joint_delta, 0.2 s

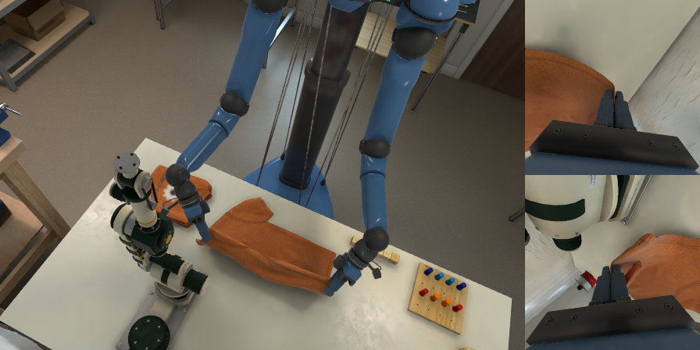R joints 10 22 68 45 -72 -144, 652 -162 940, 41 61 -68, -63 -35 -69, 6. L joints 14 15 76 33 -58 -113, 660 258 927, 64 -31 -70, 76 13 64, 7. Torso joints 790. Base. Camera 1089 83 2103, -53 -12 -84, -36 93 9

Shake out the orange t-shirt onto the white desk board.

R500498503500500502494 L500499503499499501500 B500500500
